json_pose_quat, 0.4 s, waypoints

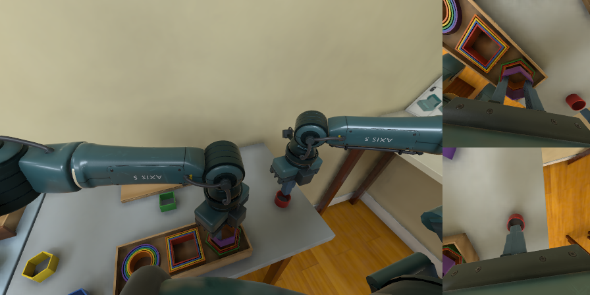R 359 -303 58, 1 1 -100, 0 -100 -1, 0. L 305 -98 71, -1 -1 -100, 50 -87 0, 33. Base. Camera 109 -27 503, 71 -24 -66, -32 -95 0
{"right": {"position": [0.359, -0.303, 0.058], "rotation": [0.007, -1.000, -0.001, -0.006], "gripper": 0.000}, "left": {"position": [0.305, -0.098, 0.071], "rotation": [0.002, 0.967, 0.256, -0.006], "gripper": 0.033}, "base": [0.000, 0.000, 0.000]}

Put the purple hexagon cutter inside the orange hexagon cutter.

{"right": {"position": [0.360, -0.302, 0.058], "rotation": [0.006, -1.000, -0.001, -0.007]}, "left": {"position": [0.305, -0.099, 0.066], "rotation": [0.004, 0.967, 0.256, -0.005], "gripper": 0.037}}
